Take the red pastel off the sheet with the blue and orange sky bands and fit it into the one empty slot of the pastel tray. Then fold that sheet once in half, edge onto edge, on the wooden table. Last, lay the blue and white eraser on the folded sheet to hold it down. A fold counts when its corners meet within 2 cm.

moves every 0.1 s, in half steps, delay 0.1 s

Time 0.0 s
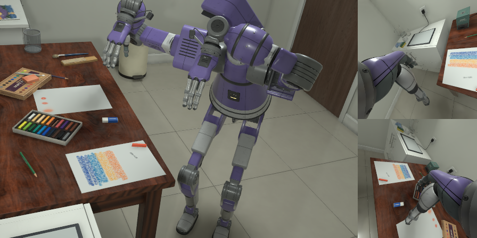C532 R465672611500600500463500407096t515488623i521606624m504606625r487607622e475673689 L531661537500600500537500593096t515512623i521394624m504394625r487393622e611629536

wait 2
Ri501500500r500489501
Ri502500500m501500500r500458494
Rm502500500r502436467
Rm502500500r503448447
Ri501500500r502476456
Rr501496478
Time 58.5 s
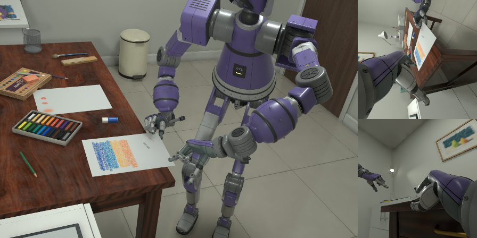C532 R508734582503519402443420483017t515524624i515569625m506543574r490540566e514696686 L527708502439571464550500414072t515512623i516394624m506456574r490460566e621636531

Rt500504500i500495500
Rt499504500i500495500
Rt499504500i500495500
Rt500504500i501494500
Rt500504500i501494500
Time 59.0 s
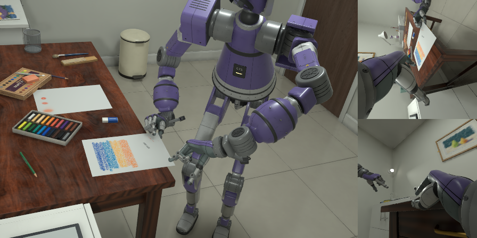C532 R508734582503518402443420483008t515530624i515562626m506543574r490540566e514697686 L527708502439571464550500414072t515512623i516394624m506456574r490460566e621636531

Rt500504500i501494500
Rt500504500i500494500
Rt500505500i500494500
Rt500505500i501494499
Rt500505500i501493498
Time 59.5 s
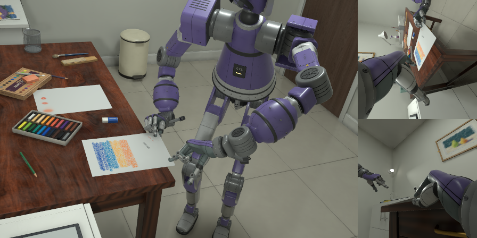C532 R508734582503518402443420483000t515536624i516554626m506543574r490540566e514697686 L527708502439571464550500414072t515512623i516394624m506456574r490460566e621636531

Rt500505500
Rt500507500
Rt500508499
Rt501508497i501495498
Rt502512495i502490496m500500497r500500498
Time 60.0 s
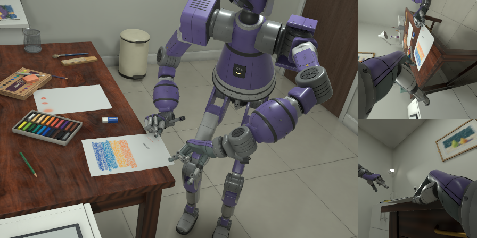C532 R508734582503518402443420483000t514538626i517551626m506543574r490540566e514697686 L527708502439571464550500414072t515512623i516394624m506456574r490460566e621636531

Rt502516494i503486495r500500497
Rt501519494i502487495m500500497
Rm500500497r500500497
Rm500500497r500500497
Rm500500497
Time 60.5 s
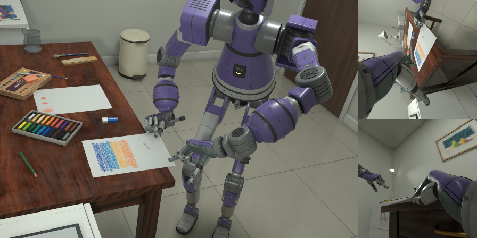C532 R508734582503519402443420483000t515537626i518549625m506543571r490540563e514696686 L527708502439571464550500414072t515512623i516394624m506456574r490460566e621636531

Rm500500497r500500497
Rm500500497
Rm500500497r500501497
Rm500500497
Rr500501498
Rm500501498r500501498
R506500505500498500500r500501499
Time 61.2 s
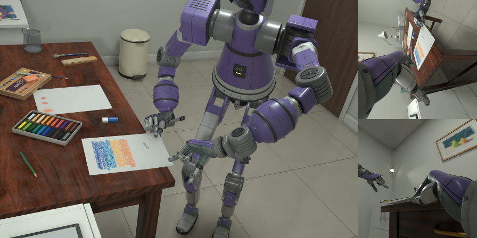C532 R508734582503519402443420483000t514538626i517550625m507544564r490542557e514696686 L527708502439571464550500414072t515512623i516394624m506456574r490460566e621636531

R515500514500492500500m500501499r500501499
R525500520500488500500
R529500524500484500500
R532502524500484500500
R529502524500486500500
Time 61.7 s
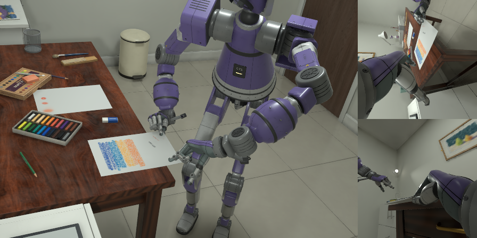C532 R513734587512519403445420478000t514538626i517550625m507545563r490543556e512694688 L527708502439571464550500414072t515512623i516394624m506456574r490460566e621636531

R522500517500490500500
hold
hold
hold
hold
Re522506506
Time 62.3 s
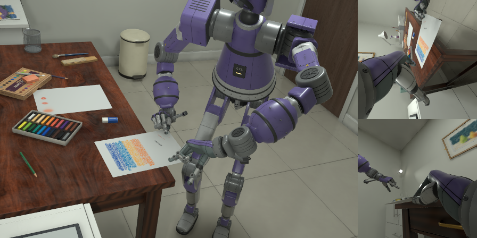C532 R517734589517519403446420475000t514538626i517550625m507545563r490543556e511693689 L527708502439571464550500414072t515512623i516394624m506456574r490460566e621636531

Re550510513
Re567512515
Re568512511
Re570512507
Re569512501
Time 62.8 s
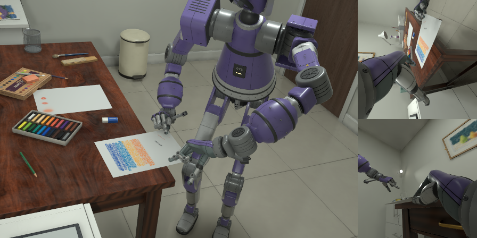C532 R517734589518519403446420475000t514538626i517550625m507545563r490543556e522695692 L527708502439571464551500414072t515512623i516394624m506456574r490460566e621636531

R500500500499500499500e568512497
R497494500505500488500e544500508
R494486497512500475500
R493480496517500467500
R493480496518500465500
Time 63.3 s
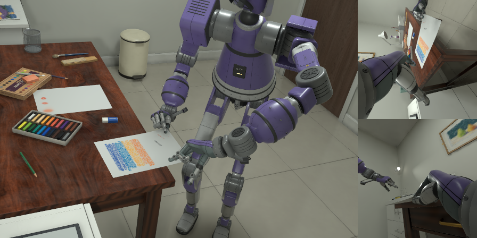C532 R516732589520522404438428471000t514538626i517550625m507545563r490543556e535695694 L527708502439571464550500414072t515512623i516394624m506456574r490460566e621636531

R491480498518500465500
R490480496517500464500
R488480495515500465500
R490480493517500467500
R491480495518500465500
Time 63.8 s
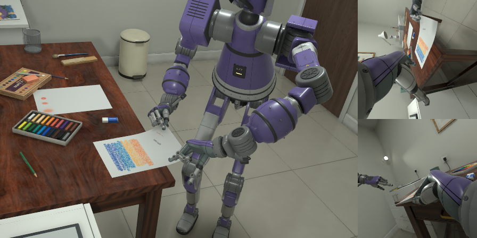C532 R514728588528528408419456461000t514538626i517550625m507545563r490543556e533689701 L527708502439571464550500414072t515512623i516394624m506456574r490460566e621636531

R490480496518500465500
R488480495518500465500
R487480493517500467500
R487480493517500467500
R486480495518500465500
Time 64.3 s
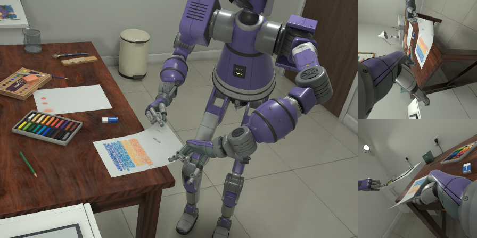C532 R512723587537532413411485457000t514538626i517550625m507545563r490543556e531684705 L527708502439571464550500414072t515512623i516394624m506456574r490460566e621636531

R486480495518502465500
R486480492517502464500
R486480492517500464500
R486480492518500465500
R484480494517500467500e464500492
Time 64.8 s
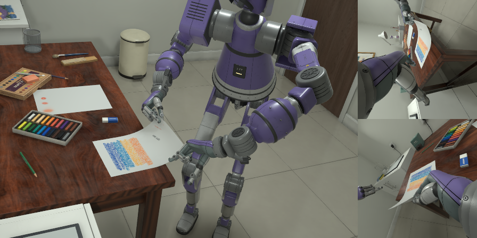C532 R508718585548532419413524457000t514538626i517549625m507545563r490543556e528683705 L527708502439571464550500414072t515512623i516394624m506456574r490460566e621636531

R484480491517500467500
R481482491518500465500
R481482491518500465500
R481484491518500465500
R480484490518498465500
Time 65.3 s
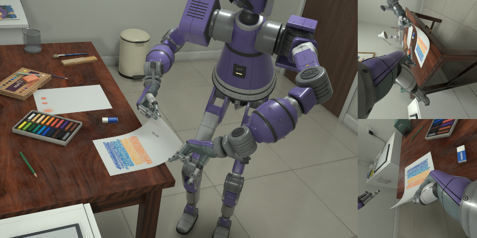C532 R504713584558528423425555464000t514538625i517549625m507545563r490543556e517683703 L527708502439571464551500414072t515512623i516394624m506456574r490460566e621636531

R478486488518500465500
R478486488517500467500
R477488490517500464500
R475488488518500465500
R474490487518500465500
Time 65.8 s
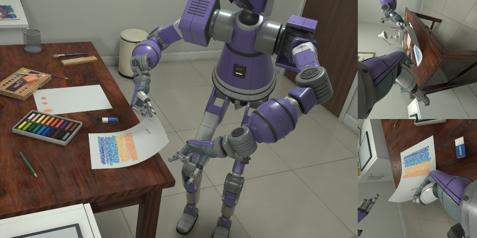C532 R499709581565520427446580474000t513539625i517550625m507545563r490543556e502680697 L527708502439571464551500414072t515512623i516394624m506456574r490460566e621636531

R472492486518498465500
R471494487517498467500
R470494486517500467500
R468496484518500465500
R467496483518500465500
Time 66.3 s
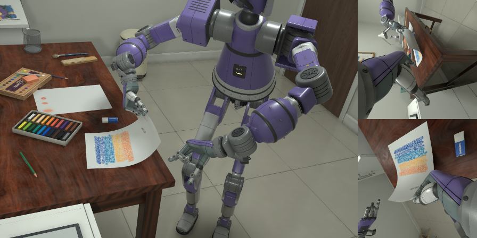C532 R492706577571511430474596488000t513539625i517550625m507545563r490543556e488677688 L527708502439571464551500414072t515512623i516394624m506456574r490460566e621636531

R464498480518500465500
R461500480517500467500
R455504478517500467500
R448508474517500467500
R435514467516500468500
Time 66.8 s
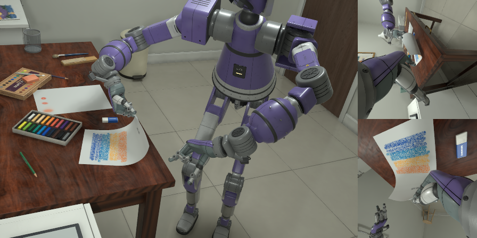C532 R482706572572499431504600504000t513539625i517550625m507545563r490543556e478675676 L527708502439571464551500414072t515512623i516394624m506456574r490460566e621636531

R423520462516500471500
R418526460512502478500
R417528457508502486500
R430524463504502493500
R445518471
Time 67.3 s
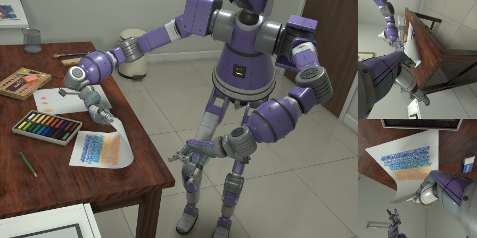C532 R465711564571491431524596513000t513539625i517550625m507545563r490543556e473678651 L527708502439571464551500414072t515512623i516394624m506456574r490460566e621636531

R468512484
hold
hold
R500500500
hold
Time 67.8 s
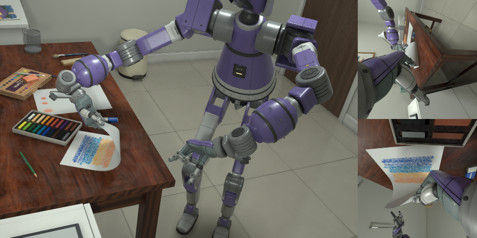C532 R457713560571491430525596514000t513539625i517549625m507545563r490543556e472677640 L527708502439571464551500414072t515512623i516394624m506456574r490460566e621636531

hold
hold
hold
hold
hold
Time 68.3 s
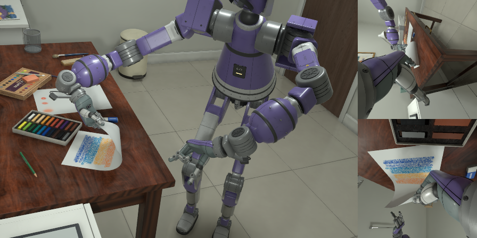C532 R457713560571491430525596514000t513539625i517549625m507545563r490543556e472677640 L527708502439571464550500414072t515512623i516394624m506456574r490460566e621636531

hold
hold
hold
hold
hold
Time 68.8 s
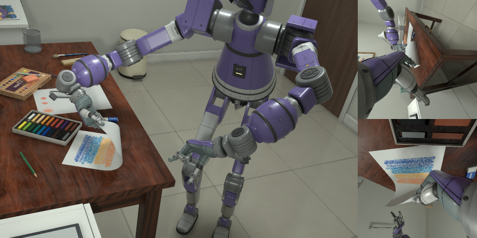C532 R457713560571491430525596514000t513539625i517549625m507545563r490543556e472677640 L527708502439571464550500414072t515512623i516394624m506456574r490460566e621636531

hold
R510496509500512503500
R522490520499526504500
R531484528499534504500
R534482528497536506500
R535484527499536507500
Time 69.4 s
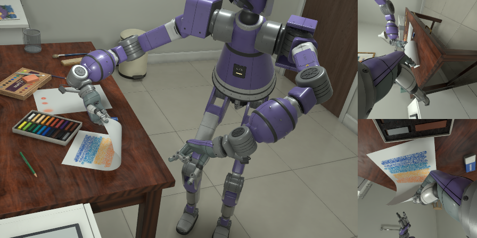C532 R461712563560493420524597510000t513539625i517549625m507545563r490543556e473678656 L527708502439571464550500414072t515512623i516394624m506456574r490460566e621636531

R538486527499534510500
R542488525496532516500
R545492522495528523500
R545496516498520528500
R543500512500512533500
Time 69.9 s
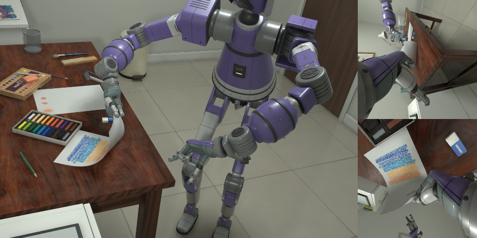C532 R470709569533498406511599501000t512539625i517549625m507545563r490543556e480673681 L527708502439571464550500414072t515512623i516394624m506456574r490460566e621636531

R540502507499504534500
R538506503497500536500
R534508501499498537500
R533510500502496537500
R531510501502496537500
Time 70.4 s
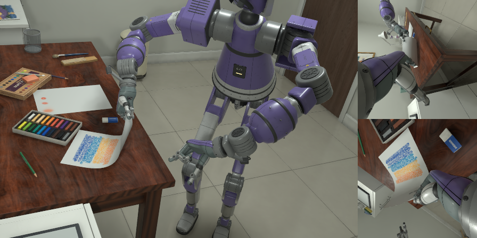C532 R480710570530507405480598500000t511539625i517549625m507545563r490543556e482668688 L527708502439571464550500414072t515512623i516394624m506456574r490460566e621636531

R531510501500496538500
R530510503500496538500e557560509
R530510503500496538500
R531512504500496538500
R531512504497496538500
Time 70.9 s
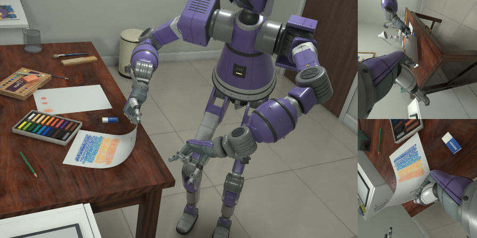C532 R488713571529517406449586500000t511539625i517548625m507545563r490543556e493680690 L527708502439571464551500414072t515512623i516394624m506456574r490460566e621636531

R531512504497496538500
R530512506499496537500
R531514507499494537500
R530514509497494538500 L499502501501498501500
R529512510496492537500e556514516 L490510505510492501500
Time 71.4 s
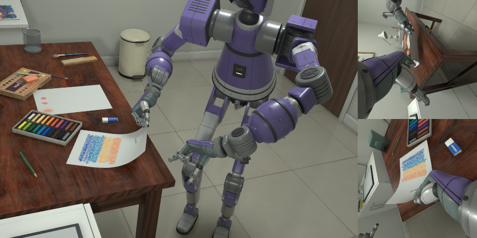C532 R496716572527525407424565495000t510539625i517548625m507545563r490543556e507689692 L527708502439571464551500414072t515512623i516394624m506456574r490460566e621636531

R529512510494492536500e553508516 L481518509520484499500
R530514511493490534500 L472522513527480497500
R530514511493488534500 L472524513528478499500
R529512513493486534500 L472528513528478499500
R528510514492484533500 L471526511528476499500
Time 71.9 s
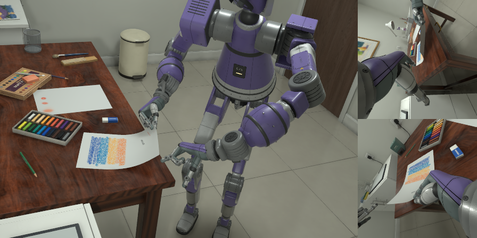C532 R503720575526528408408537485000t510540625i517548625m507545563r490543556e522691696 L522713505445578470563515424072t515512623i516394624m506456574r490460566e617640531

R528512517491482530500 L469526513530476500500
R526510516490480529500 L472526513530478500500
R526510516490478529500 L472528513531478499500
R525510517490476529500 L472528513530478497500
R523508519490476526500 L472526513528476499500
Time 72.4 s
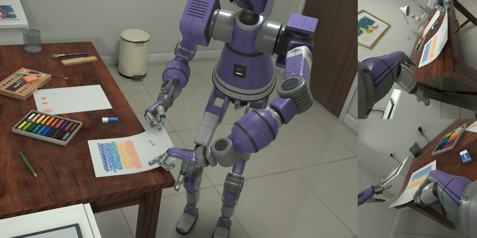C532 R510722579533529410406512469000t509540625i517548625m507545563r490543556e533689700 L516720508450584480576531442072t515512623i516394624m506456574r490460566e610648534

R523508519488476525500 L472526513528476499500
R523508519488476525500 L472528513528476499500
R523508519490474526500 L471528511528478499500
R522506517491476524500 L474526511527478500500
R519506515491478522500 L478522509524482500500
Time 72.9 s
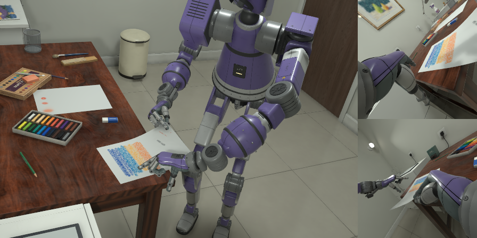C532 R516724584545530416415487450000t509541624i517548625m507545563r490543556e538688701 L509727512454589493585541468072t515512623i516394624m506456574r490460566e603655537

R513504509493486513500 L487514505514488499500
hold
hold
hold
R503508500492500512500t508514496
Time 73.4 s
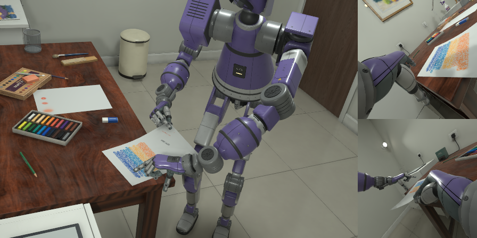C532 R520725586550531420422476442000t508541624i517548625m507545563r490543556e538688701 L506730513455589499588544481072t515512623i516394624m506456574r490460566e600658539

R504516501484502523500t507512497i501491496
R509520502479504529500t507511497i501492497 L500500500
R509520502477504531500e549524464
R509518502477504531500t507509498i501492497m500500501r500500501e527522468
R509518502479504529500i501493497e514520470
